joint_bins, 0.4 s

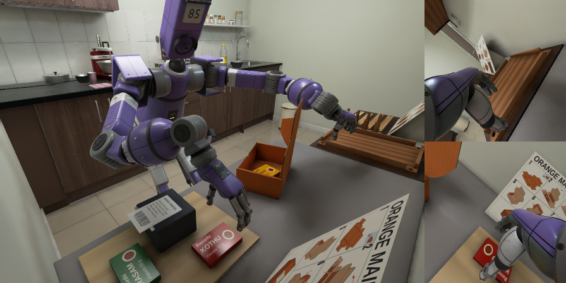R joints 89 35 -38 88 46 -80 17, 651 -191 847, -1 -1 -100, 97 25 -1, 91, tips 15 -6 124, 21 100 125, 4 100 125, -13 101 121. L joints 120 45 -92 65 34 -95 87, 638 481 871, -8 36 -93, -34 -89 -31, 63, tips 15 -8 124, 21 -86 126, 4 -86 125, -12 -86 122. Torso joints 307. Base. Camera 959 -481 1238, -71 56 -43, 62 78 0

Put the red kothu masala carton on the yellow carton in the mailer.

133 127 131 111 106 121 160 243 128 128 128 128 128 128 128 128 128 128 128 128 128 128 128 128 128 128 128 167 128 128 128 128 128 128 128 128 128 128 128 128 128 128 128 128
